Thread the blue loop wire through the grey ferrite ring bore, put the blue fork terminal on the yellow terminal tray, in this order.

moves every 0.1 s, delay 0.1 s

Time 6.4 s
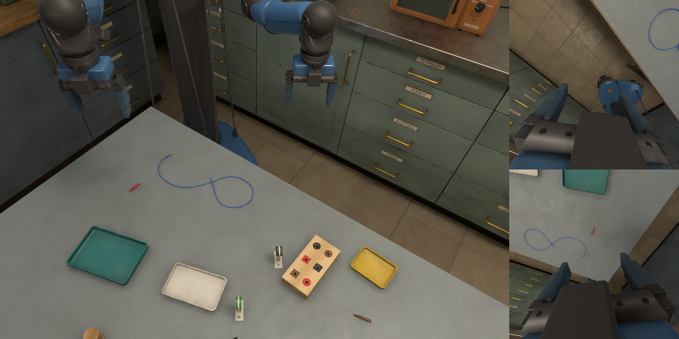C550 R418639412500600500400500501094e399605485 L537660446500600500400500501094e505627514

hold
B501502499
B503507498
B507514496
L502501499 B510521494
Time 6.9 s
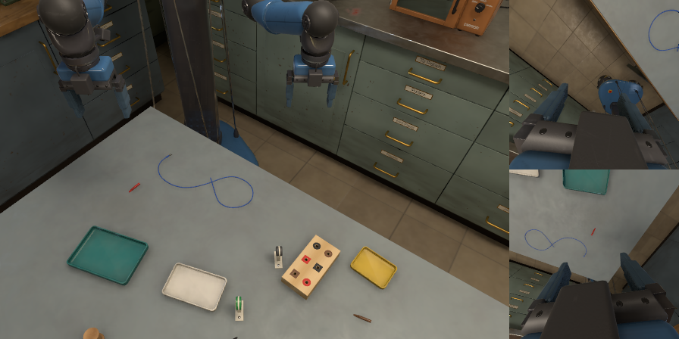C550 R419639411500600500400500502094e400605485 L538660444500600500400500502094e506627514

B514527492
B517533490
B520539488
B522545486
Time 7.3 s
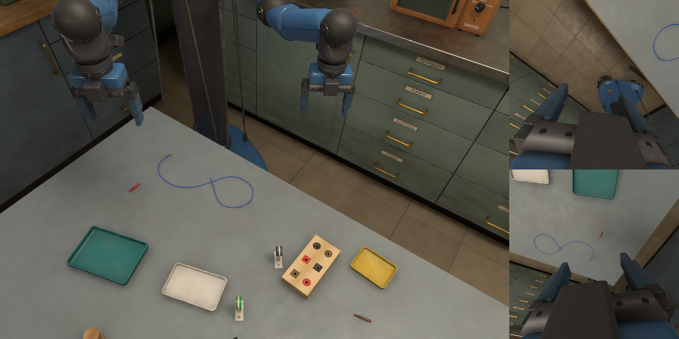C550 R428639405500600500400500505094e409605479 L548660435500600500400500505094e516627506

B524549485
B526553483
B529556482
B530559482
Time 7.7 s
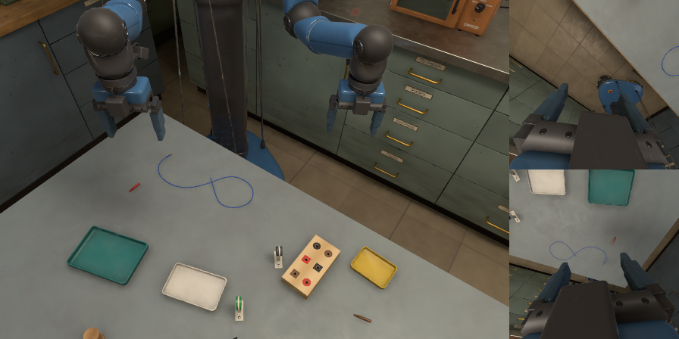C550 R442639394500600500400500510094e426605470 L563660418500600500400500510094e534627491

B531561482
B532562481
B532562480
B531562480
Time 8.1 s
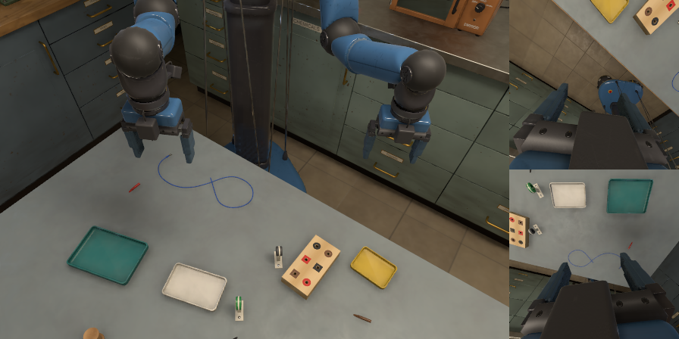C550 R459639378500600500401500515094e447605456 L581660395500600500401500515094e556627471

R499499501 B531561481
B530559482
B529557483
B527553483
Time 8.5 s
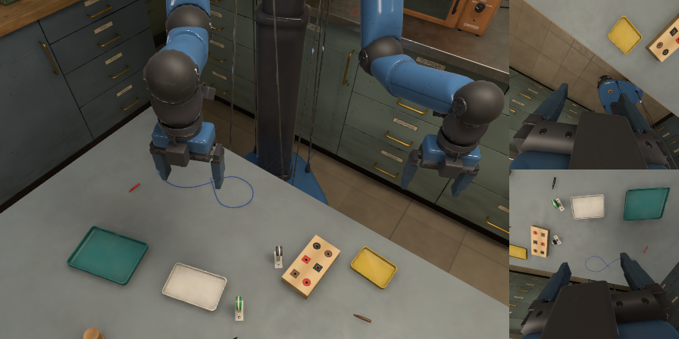C550 R474639363500600500402500521094e467605441 L597660373500600500402500521094e577627449

B525549484
B522545486
B520540488
B517534490
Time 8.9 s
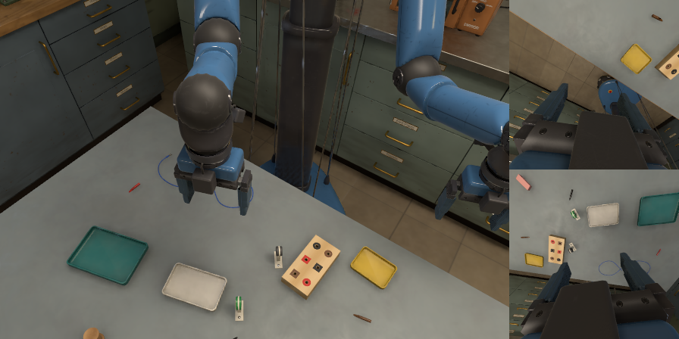C550 R486639350500600500403500526094e483605428 L609660354500600500403500526094e593627431

B514528492
B511522493
B508515495
B504508497
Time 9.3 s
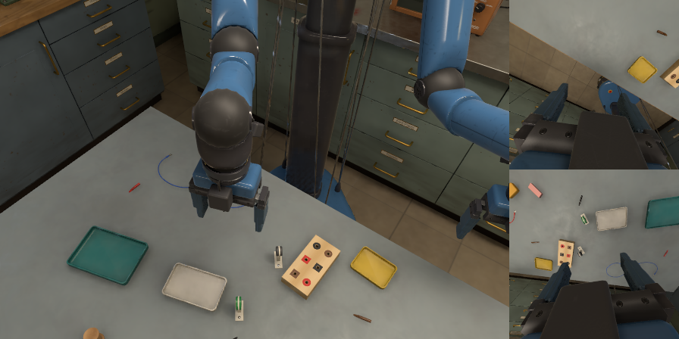C550 R492639343500600500404500528094e491605420 L615660344500600500404500528094e602627420

hold
hold
hold
hold
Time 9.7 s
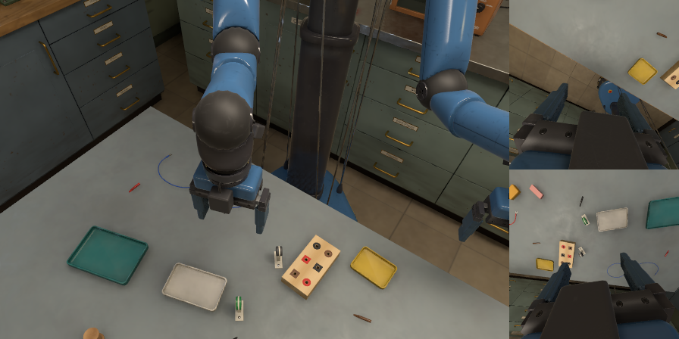C550 R492639343500600500404500528094e493605418 L615660343500600500404500528094e603627418

hold
hold
R495503503498499500461
R487505509496499500500
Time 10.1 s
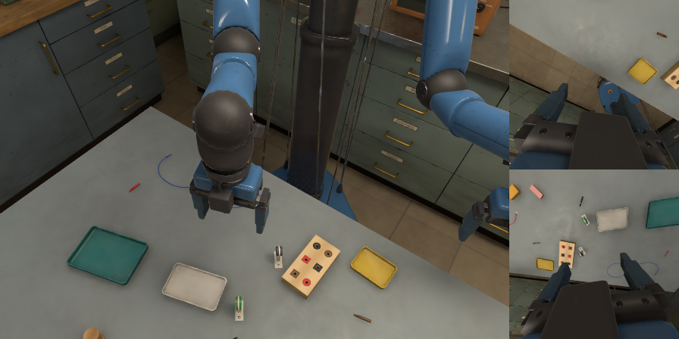C550 R492639342500600500404500528094e493605419 L615660343500600500404500528094e603627418

R478509516494498501500
R470513523492496501500
R464518530492496502500
R461521534493496503500
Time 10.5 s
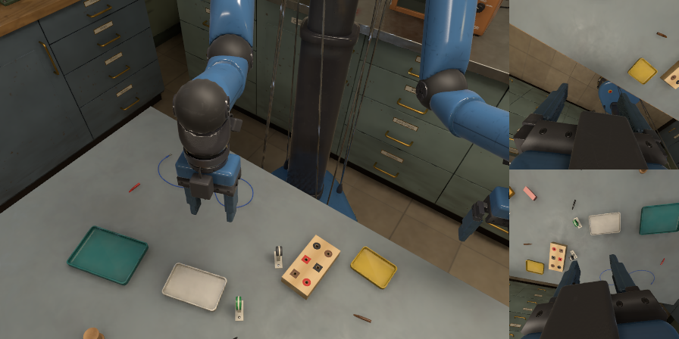C550 R481644351499599489403501524055e489614428 L615660343500600500404500528094e603627418

R461522537495495503500
R462523539497496503500
R464524541499497503500
R465524543500497503500
